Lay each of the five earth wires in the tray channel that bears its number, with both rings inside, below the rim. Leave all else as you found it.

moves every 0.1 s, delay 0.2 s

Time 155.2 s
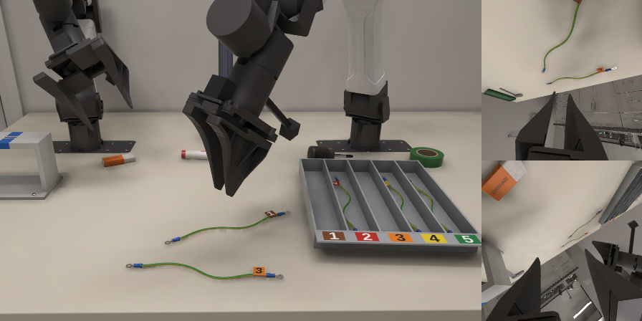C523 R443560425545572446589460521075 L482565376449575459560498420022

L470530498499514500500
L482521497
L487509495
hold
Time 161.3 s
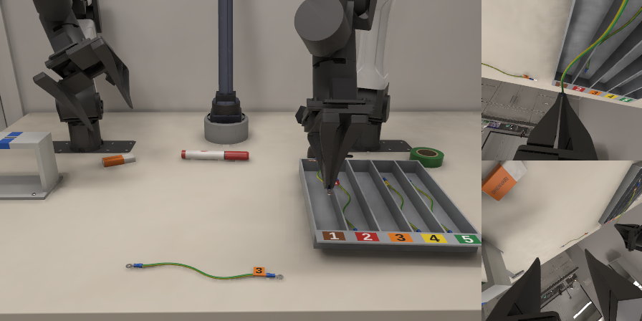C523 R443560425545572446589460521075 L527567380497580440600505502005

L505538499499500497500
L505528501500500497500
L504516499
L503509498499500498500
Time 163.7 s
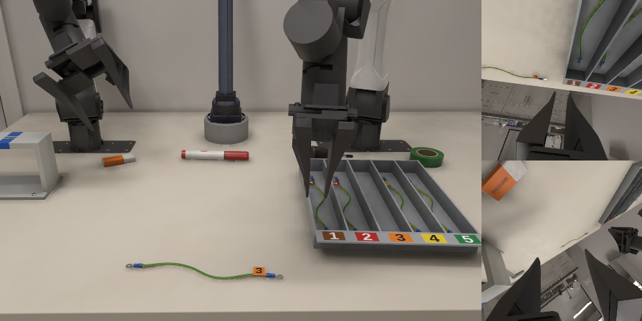C523 R443560425545572446589460521075 L517563376484576437598503479021

L438510496501554490500
L437509496499553492500
L437508497499552494500
L439510498499551495500
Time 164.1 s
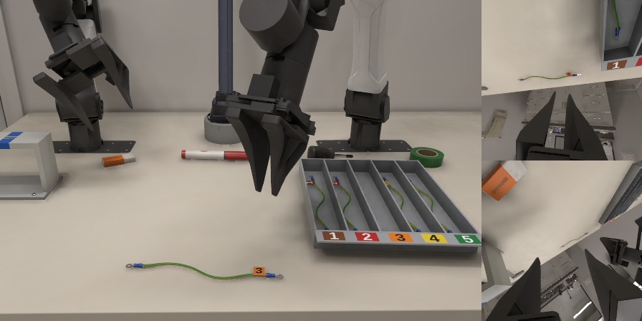C523 R443560425545572446589460521075 L499563372464578448579496439021

L442512498500551495500
L444517499500550495500
L446521498500549495500
L447526494498545497500
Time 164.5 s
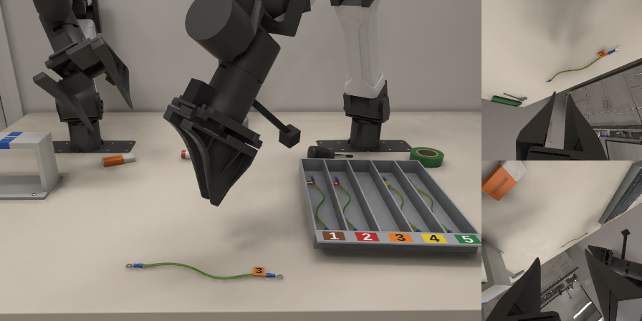C523 R443560425545572446589460521075 L481564369447577465545490411021

L450529491496540499500
L463534493497531499500
L478536499500522498500
L490532504
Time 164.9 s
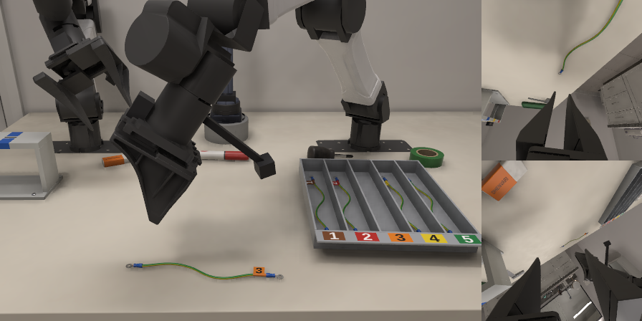C523 R443560425545572446589460521075 L464567363437576482509483402021

L495521506502509498500
hold
hold
hold
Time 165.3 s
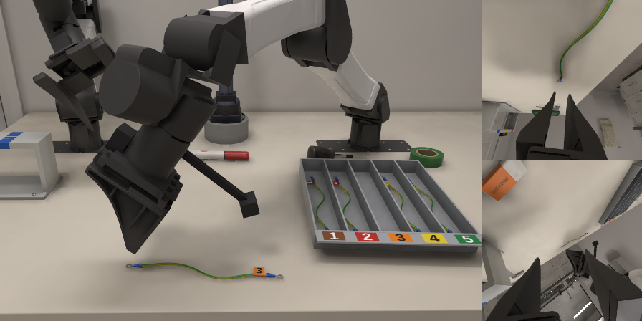C523 R443560425545572446589460521075 L461575363438578490496484401021

L494507499499502501500
L493511497497501502500
L494517497497500502500
L497522500498499501500
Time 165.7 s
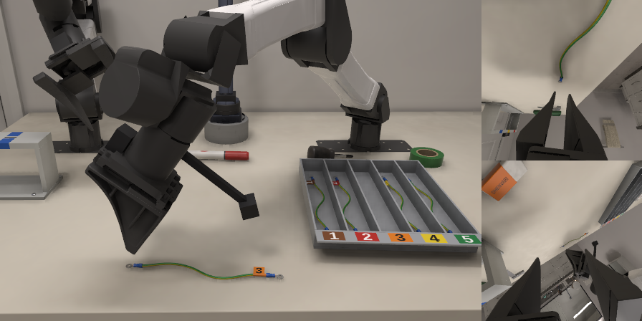C523 R443560425545572446589460521075 L461575363437577490495484402021

L500517503500499500500
L499503501
L498498500498498501500
hold
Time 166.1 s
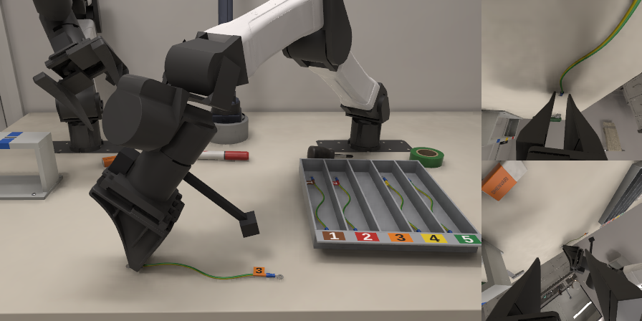C523 R443560425545572446589460521075 L461582363438578491495484401021

L498498500499498501500
L499498501
hold
hold
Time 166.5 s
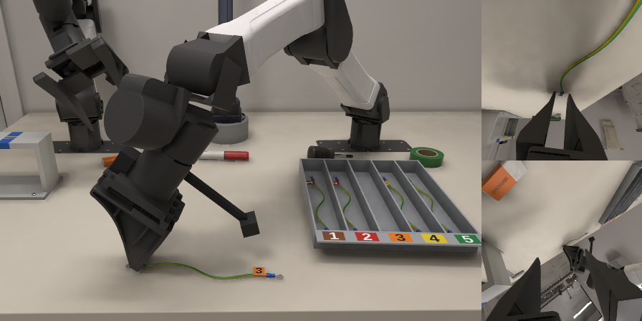C523 R443560425545572446589460521075 L461582363437577490496484401021

L499499501499499500486
hold
hold
L498498500499499500497
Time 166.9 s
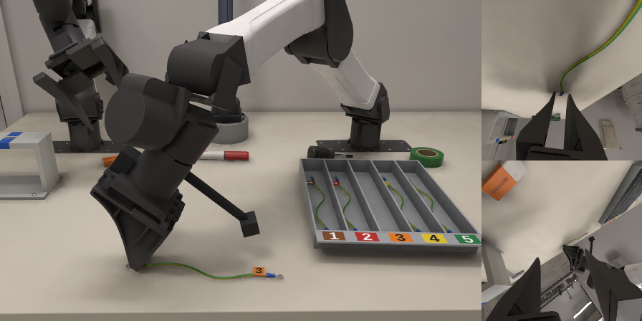C523 R443560425545572446589460521075 L461582363437577490496484401014

hold
hold
L499497500499499500509
L500493500
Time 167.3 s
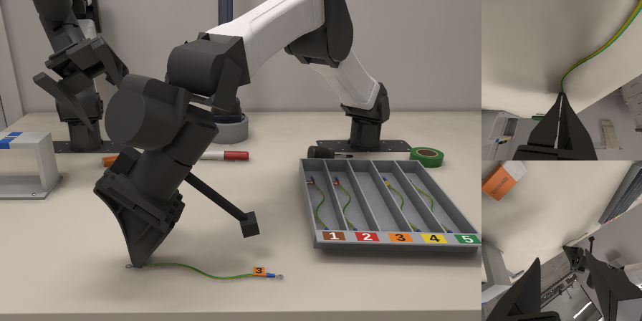C523 R443560425545572446589460521075 L461582363437577490496484401004

L502486500499499499500
L504474500499498498500
L508460499499497497500
L512442499499494496500
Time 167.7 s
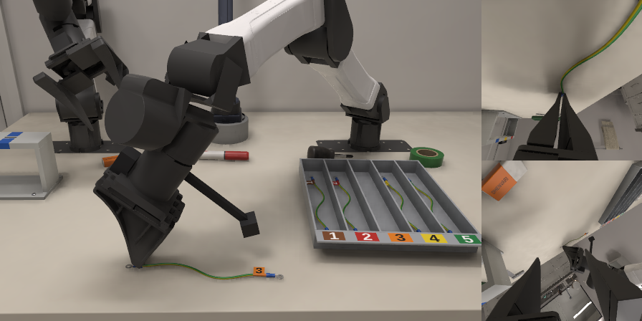C523 R443560425545572446589460521075 L462582363437577490496484401005

L518432501500489496500
L529433507503482496500
L539439513505475496500
L550447518507469497500
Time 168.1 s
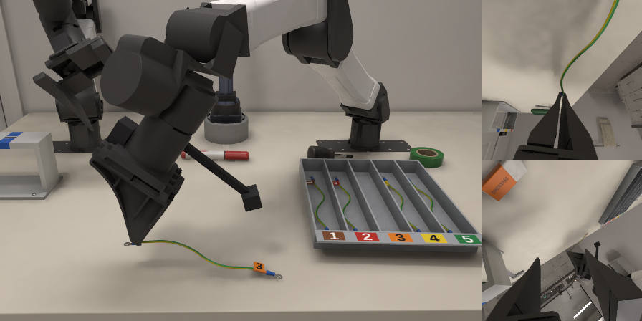C523 R443560425545572446589460521075 L463568361439577485501481402005

L558455517506463499500
L567468514505458501500
L570482510503454503500
L572492507502452505500
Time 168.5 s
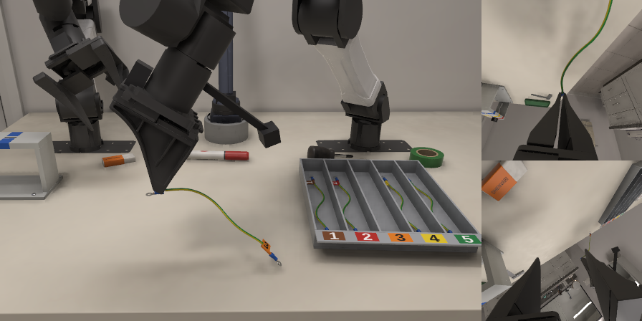C523 R443560425545572446589460521075 L475555367447581477523488404005

L571497505500452506500
L571497505499452507500
L573495505498452507500
L577493507497453507500
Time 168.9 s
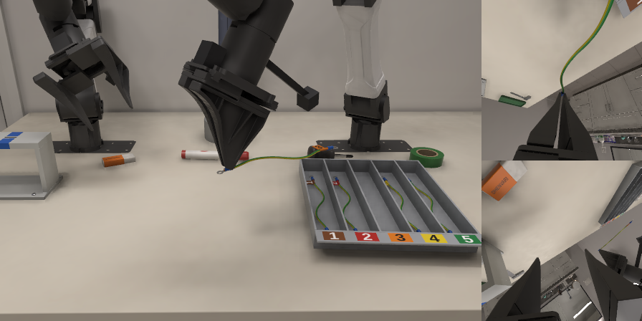C523 R443560425545572446589460521075 L497554373460583462560493420005

L581492508496453507500
L584494510496454507500
L583497513497456506500
L576500513497460506500
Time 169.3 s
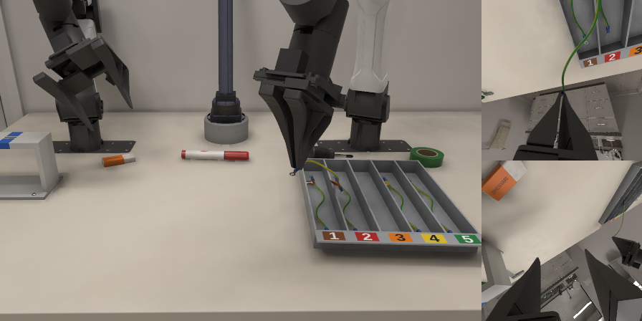C523 R443560425545572446589460521075 L521554377476582449588496452005

L566500512497465505500
L550500509497472504500
L536499505497479503500
L521498502
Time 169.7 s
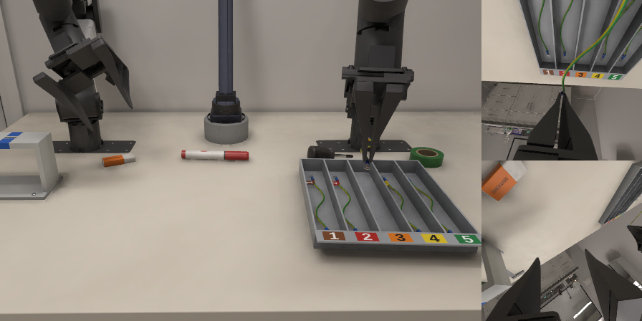C523 R443560425545572446589460521075 L544555381493582443599500487005

L511498500
hold
L503498500498497501500
hold
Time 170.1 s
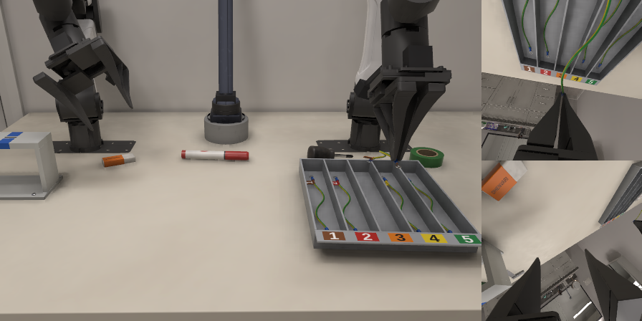C523 R443560425545572446589460521075 L550555382499581442600501500005

L503498500
hold
hold
hold
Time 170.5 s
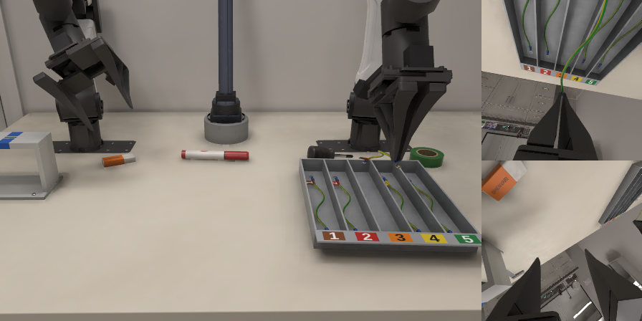C523 R443560425545572446589460521075 L550555382499581441600502501005

hold
hold
hold
hold
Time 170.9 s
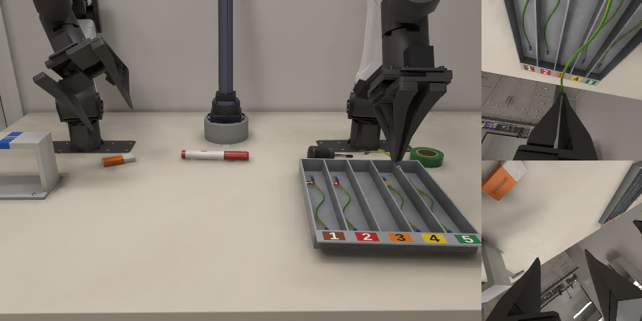C523 R443560425545572446589460521075 L550555382499581441600502501005

L502500496496497501500
L501503492494496501500
L500511490493496501500
L499520489
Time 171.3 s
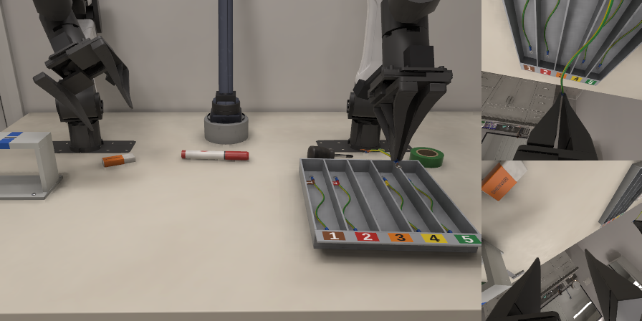C523 R443560425545572446589460521075 L550555382499581441600502501005

L499528487494497500500
L499535485
L499541483495499500500
L500546483495499499500
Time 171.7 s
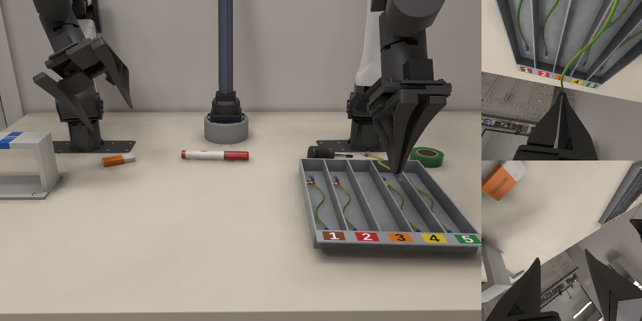C523 R443560425545572446589460521075 L550561380500579438600502503005

L502548489497500498500
L503545495499500498500
L504536499501501497500
L504525501501501497500
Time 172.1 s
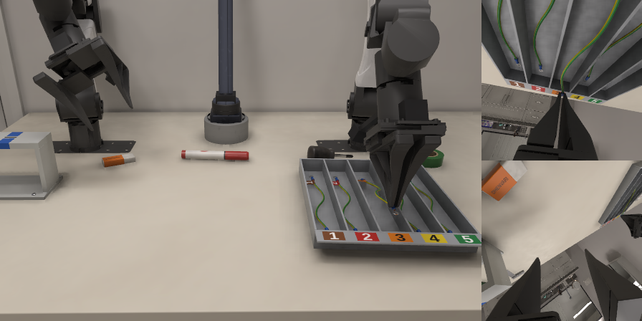C523 R443560425545572446589460521075 L550575378501579438600502503005

L503515500
hold
hold
hold
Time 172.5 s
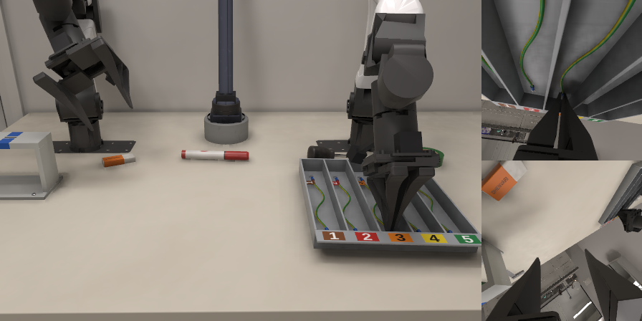C523 R443560425545572446589460521075 L551581379501580440600500503005

hold
hold
L503507502502500498510
L503507502502500498507
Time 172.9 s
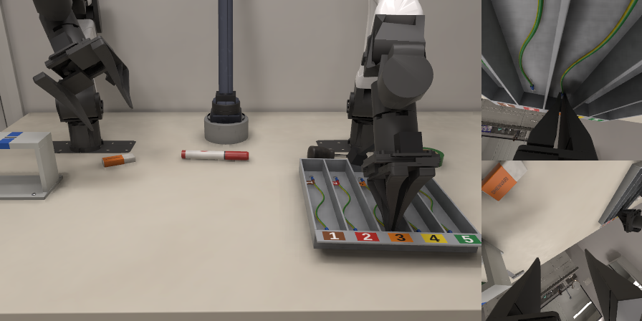C523 R443560425545572446589460521075 L551581378501579438600500503005

hold
hold
L503505502
L503499502501500499500
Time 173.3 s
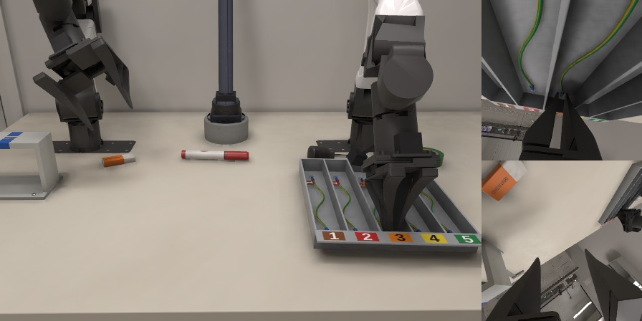C523 R443560425545572446589460521075 L551581378501579439600500503012

L502491502
L501477502500501500500
L500461504499501501500
L500448511499501502500
L499440521498501503528
L500444538501500502500
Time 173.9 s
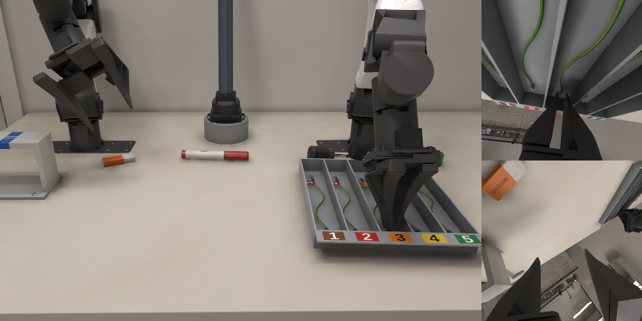C523 R443560425545572446589460521075 L551576379501579439600500503012

L502454556506500501500
L503462568509499501500
L503465572511499500500
L504466572511498500500
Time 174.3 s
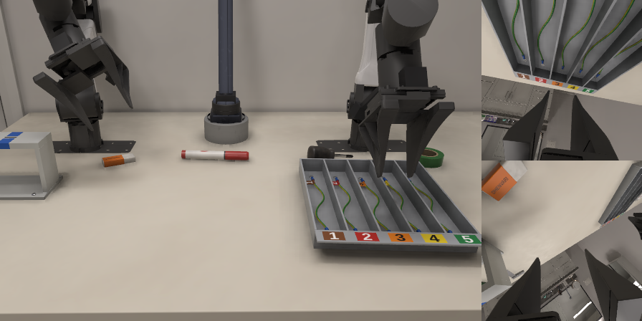C523 R443560425545572446589460521075 L551559389499578437600503502040

L505467568510498500500
L507473558509497499500
L507481547508497499500
L506490533
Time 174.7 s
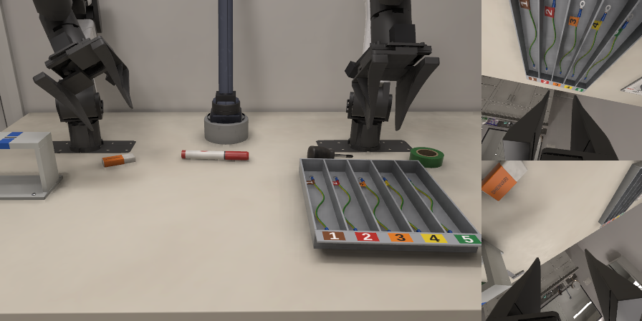C523 R443560425545572446589460521075 L551549406498581441600504502040

hold
L504497512
hold
hold
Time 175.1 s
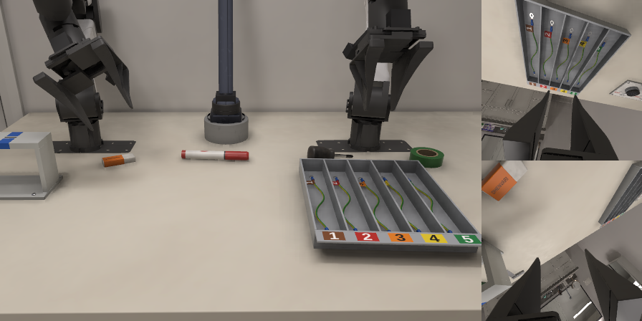C523 R443560425545572446589460521075 L552547414499584446600503503040

L501494501
hold
hold
hold
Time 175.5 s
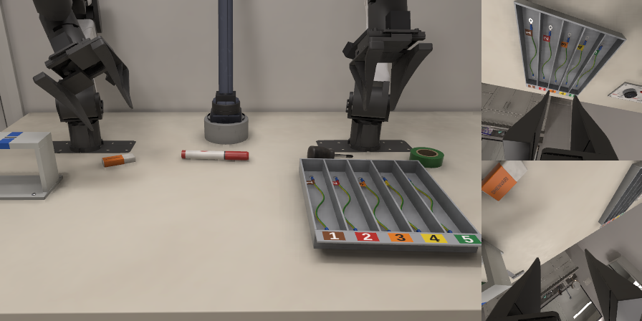C523 R443560425545572446589460521075 L552548415499585447600503503040

hold
hold
hold
hold
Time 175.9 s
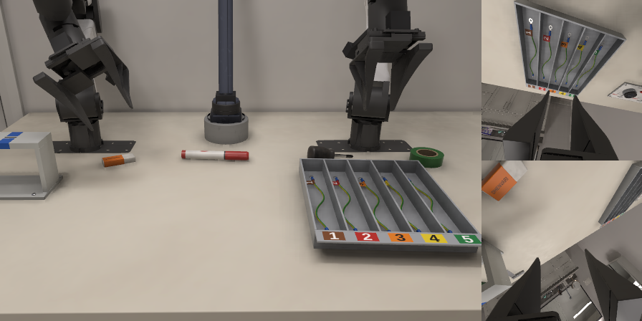C523 R443560425545572446589460521075 L552548415500585447600503504040

hold
hold
hold
hold
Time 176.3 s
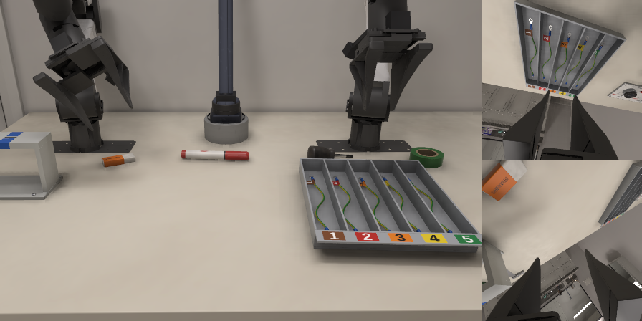C523 R443560425545572446589460521075 L552548415500585447600503504040

done
